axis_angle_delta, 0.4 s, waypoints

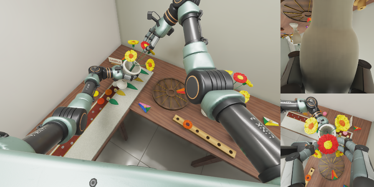R 663 40 416, 0 55 -84, 100 0 -1, 46, tips 0 -31 144, 12 32 146, -12 33 146. L 677 101 220, 44 -87 -23, 90 41 18, 42, tips 0 34 143, 12 -22 143, -12 -28 145. Base. Camera 126 9 823, 54 6 -84, 12 -99 0

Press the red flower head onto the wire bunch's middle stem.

right position: -0.1 -0.7 1.2; rotation: -0.23 0.94 0.26 0.4; gripper: 3.2; thumb: 0.0 3.5 -1.4; index: 0.0 -2.8 -0.8; middle: 0.0 -2.9 -0.9
left position: 0.1 -0.2 0.4; rotation: 0.98 -0.20 -0.07 0.8; gripper: 2.7; thumb: 0.0 -3.1 -0.9; index: 0.0 1.7 -0.4; middle: 0.0 2.4 -0.6
base: 0.0 0.0 0.0
